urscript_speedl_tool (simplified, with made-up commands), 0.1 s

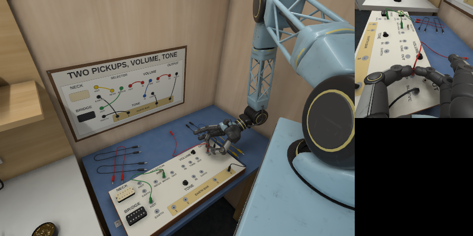R 159 649 655, -80 54 -27, -35 -5 93, 2, tips 0 -15 159, 30 94 177, 0 11 161, -30 94 177. Base. Camera 724, 1 59 81, 100 -2 0

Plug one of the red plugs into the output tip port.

speedl(in_tool([-0.026, -0.003, 0.024, -0.02, -0.01, -0.02]), a=5)
rq_move(255)
set_thumb([0.000, 0.000, 0.000])
set_index([0.000, 0.000, 0.000])
set_middle([0.000, 0.000, 0.000])
set_ring([0.000, 0.000, 0.000])
set_base([0.000, 0.000, 0.00])
